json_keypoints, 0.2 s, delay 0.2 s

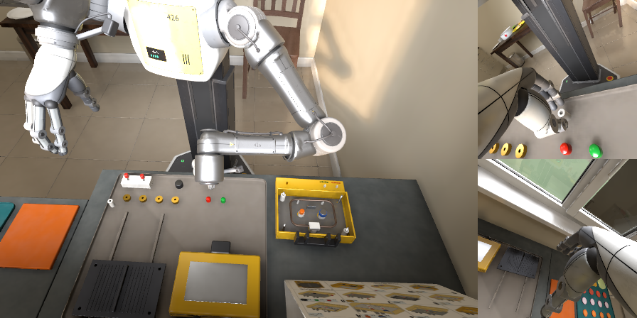R 561 38 442, 0 0 -100, 100 0 0, 104, tips 9 -10 133, 25 112 135, 7 113 135, -11 113 131. L 354 199 41, 0 0 -100, 78 63 0, 25, tips 15 -30 134, 25 -71 135, 7 -71 135, -11 -43 71. Base. Camera 856 467 836, -61 -20 -77, -30 95 0
{"right": {"points": [561.5, 38.1, 562.3, 499.4, 37.9, 442.5, 623.1, 37.9, 442.2], "thumb": [8.8, -10.0, 133.1], "index": [24.9, 112.2, 134.9], "middle": [6.5, 112.7, 135.3], "ring": [-11.4, 113.1, 131.4]}, "left": {"points": [354.4, 198.8, 161.1, 371.4, 212.7, 41.1, 336.5, 184.7, 41.2], "thumb": [15.2, -30.2, 134.3], "index": [25.4, -71.1, 135.3], "middle": [7.0, -71.0, 135.0], "ring": [-10.8, -43.3, 71.0]}, "base": [0.0, 0.0, 0.000]}

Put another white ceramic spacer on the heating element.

{"right": {"points": [561.5, 38.3, 562.3, 499.3, 37.9, 442.5, 623.0, 37.9, 442.2]}, "left": {"points": [353.6, 198.9, 153.2, 369.8, 211.8, 33.3, 338.0, 186.4, 33.1], "thumb": [15.7, -34.2, 134.3], "index": [25.4, -68.6, 135.3], "middle": [7.0, -68.5, 135.0], "ring": [-10.9, -43.3, 70.7]}, "base": [0.0, 0.1, 0.000]}
